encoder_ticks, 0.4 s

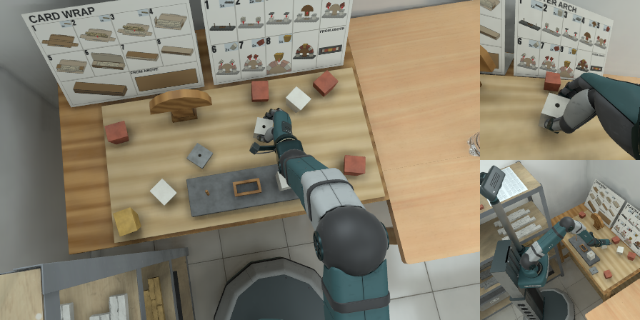R joints -29 56 100 -23 38, 602 336 71, 4 44 -90, 100 -1 4, 44, tips 15 14 124, 21 71 125, 4 74 125. Torso joints 738. Base. Camera 270 297 1087, 21 7 -98, 35 -94 1
1719,2691,3185,1791,2480,44,15,14,124,21,71,125,4,74,125,738,0,0,2048

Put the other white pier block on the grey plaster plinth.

1655,2626,3405,1413,2479,29,17,36,120,20,56,121,4,68,124,738,0,0,2048
